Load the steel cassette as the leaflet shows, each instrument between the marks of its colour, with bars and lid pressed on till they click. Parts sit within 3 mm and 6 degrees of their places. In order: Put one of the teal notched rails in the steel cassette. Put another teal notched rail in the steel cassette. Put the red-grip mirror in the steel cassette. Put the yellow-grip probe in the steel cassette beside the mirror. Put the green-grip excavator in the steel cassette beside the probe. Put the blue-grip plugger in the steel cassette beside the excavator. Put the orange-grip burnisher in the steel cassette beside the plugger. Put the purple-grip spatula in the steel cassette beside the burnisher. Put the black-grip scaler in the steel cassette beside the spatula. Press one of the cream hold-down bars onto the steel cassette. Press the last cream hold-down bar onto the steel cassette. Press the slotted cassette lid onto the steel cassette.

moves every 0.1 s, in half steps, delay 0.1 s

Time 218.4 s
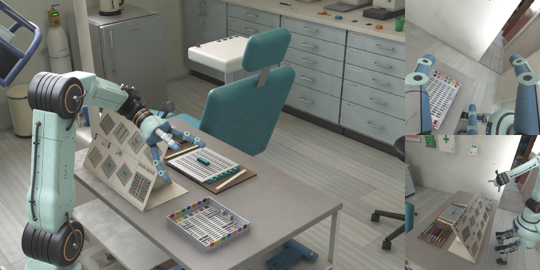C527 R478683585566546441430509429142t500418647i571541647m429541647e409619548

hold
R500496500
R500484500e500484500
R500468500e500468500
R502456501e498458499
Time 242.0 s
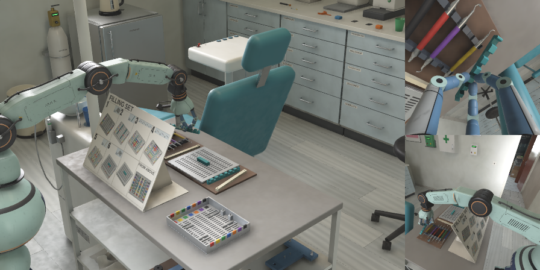C527 R476740756513597520552476582009t500486645i510507644m490507644e400661693

hold
B500498500
B500494500
Ri495494497m504495498 B500488500
B500482500
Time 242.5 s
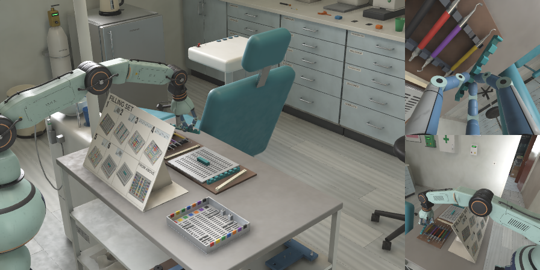C527 R476740756513597520552476582009t500486645i510507644m490507644e400661692

B500477500
B500473500
B500470500
B500467500
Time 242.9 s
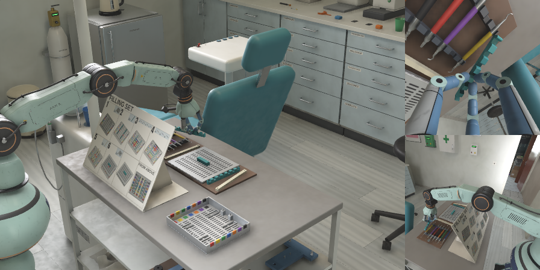C527 R483740748513597520552476582009t500485646i510506645m490506644e406661684

B500466500
B500466500
B500467500
R499500502 B500469500
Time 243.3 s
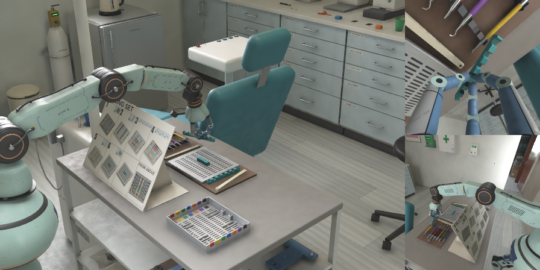C527 R492740736513597521552476582009t500485646i510506645m490506644e416661673

B500472500
B499476500
B499481500
B500487500
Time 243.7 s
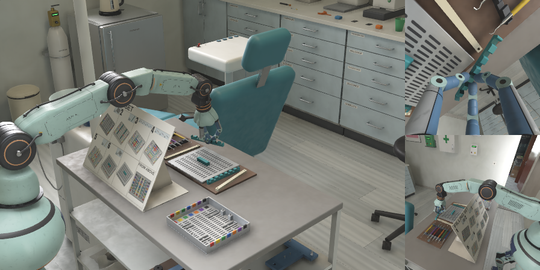C527 R500740726513597521552476582009t500485646i510506645m490506644e424661663

B500493500
hold
hold
R500490489499498497500
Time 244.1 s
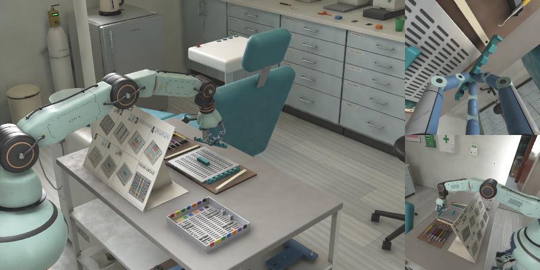C527 R503740723513597521552476582009t500485646i510506645m490506644e426661660

R502482473498494495500t500507497i496494496m504495497
R505480444496486488500
R505482416494478483500
R505482399493474480500
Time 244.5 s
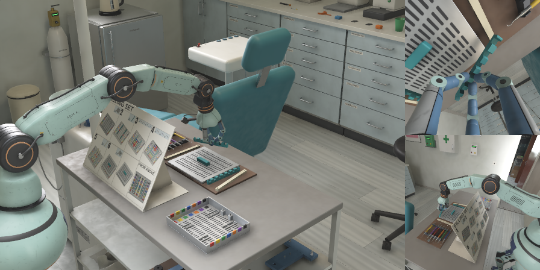C527 R503737717517596520546474585009t500485646i510506644m490506644e425651657

R508482393491472479500
R508484393488472480500
R509486396486472482500
R509488396484470485500
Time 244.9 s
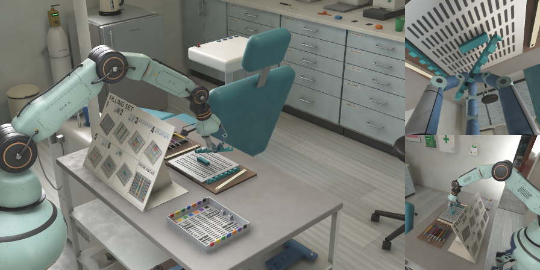C527 R505733694528594519523474594009t500485646i510506644m490506644e422632645

R509488396483468489500
R509488396482468491500
R509490400481468493500
R507494400480468496500
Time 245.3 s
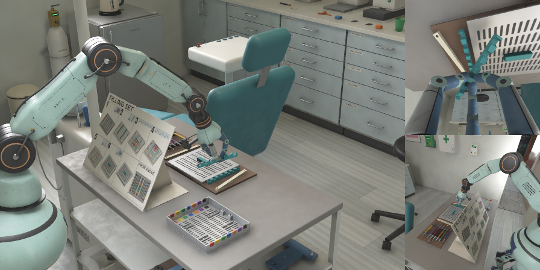C527 R507731671534593515497484599009t500485646i510506644m490506644e420623635

R502496396479470498500
R499498392480472503500i496495498m503495498
R497498393482474508500
R492500396483474510500
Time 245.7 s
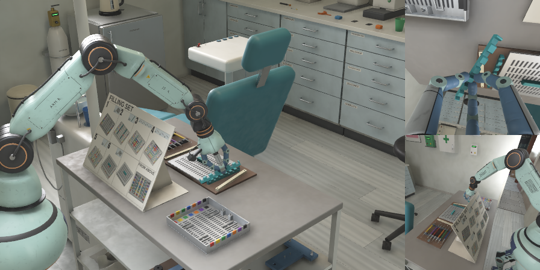C527 R508730648532594510474499597009t500485646i510506644m490506644e420619625

R487502396483476510500
R485504395484478513500
R485504395485480516500
R485506395486482518500
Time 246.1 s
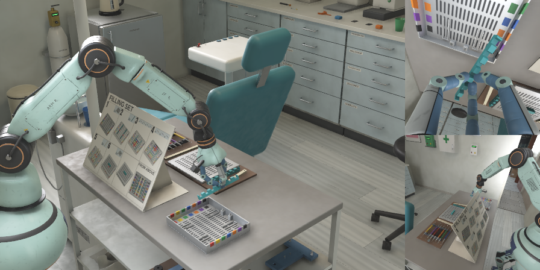C527 R505730624523597503456508589009t500485646i510506645m490505644e421618616

R485506397486482518500
R485510406488482515500
R487514424491486512500
R491520451493490508500
